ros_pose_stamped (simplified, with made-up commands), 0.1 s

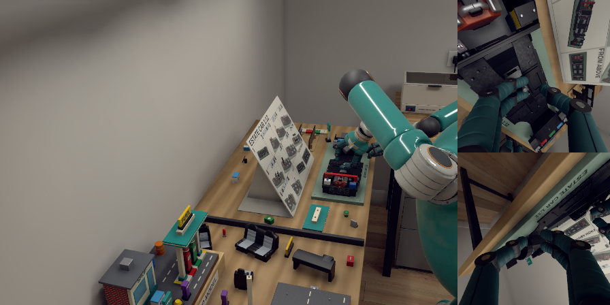R 494 -257 857, 75 20 -63, 10 90 41, 20, tips 0 -19 145, 12 18 147, -12 18 147. L 531 -110 868, 51 0 -86, 86 4 51, 17, tips 0 17 145, 12 -17 147, -12 -16 147. Base. Camera -343 1147 1688, 69 -57 -46, -66 -75 -6
right_pose: {position: {x: 0.4935, y: -0.2572, z: 0.8572}, orientation: {x: 0.134, y: 0.892, z: 0.173, w: 0.396}}
right_gripper: {position: 0.0200}
right_thumb: {thumb_x: 0.0000, thumb_y: -0.0189, thumb_z: 0.1453}
right_index: {index_x: 0.0115, index_y: 0.0181, index_z: 0.1468}
right_middle: {middle_x: -0.0115, middle_y: 0.0182, middle_z: 0.1469}
left_pose: {position: {x: 0.5309, y: -0.1104, z: 0.8677}, orientation: {x: 0.669, y: 0.695, z: 0.185, w: 0.189}}
left_gripper: {position: 0.0166}
left_thumb: {thumb_x: 0.0000, thumb_y: 0.0175, thumb_z: 0.1454}
left_index: {index_x: 0.0115, index_y: -0.0168, index_z: 0.1474}
left_middle: {middle_x: -0.0115, middle_y: -0.0157, middle_z: 0.1466}
base: {forward: 0.0000, left: 0.0000, turn_left: 0.000}

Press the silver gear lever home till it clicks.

right_pose: {position: {x: 0.4935, y: -0.2572, z: 0.8571}, orientation: {x: 0.134, y: 0.892, z: 0.173, w: 0.396}}
right_thumb: {thumb_x: 0.0000, thumb_y: -0.0190, thumb_z: 0.1452}
right_index: {index_x: 0.0115, index_y: 0.0178, index_z: 0.1467}
right_middle: {middle_x: -0.0115, middle_y: 0.0178, middle_z: 0.1470}
left_pose: {position: {x: 0.5267, y: -0.1103, z: 0.8687}, orientation: {x: 0.669, y: 0.695, z: 0.184, w: 0.189}}
left_gripper: {position: 0.0172}
left_thumb: {thumb_x: 0.0000, thumb_y: 0.0172, thumb_z: 0.1453}
left_index: {index_x: 0.0115, index_y: -0.0180, index_z: 0.1476}
left_middle: {middle_x: -0.0115, middle_y: -0.0163, middle_z: 0.1467}
base: {forward: 0.0001, left: 0.0000, turn_left: 0.000}
